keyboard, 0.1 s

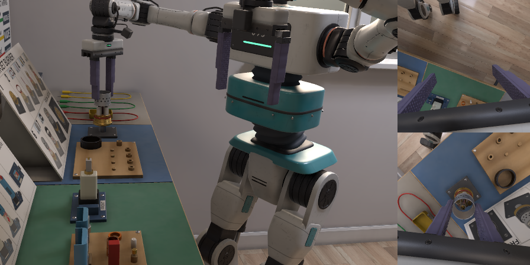R -271 343 1332, 0 100 0, -54 0 -84, 48. L 111 198 882, 0 100 0, 68 0 -73, 128. Base. Camera 1323, 2 32 95, 100 -8 0

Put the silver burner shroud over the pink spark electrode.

R> f1 x10
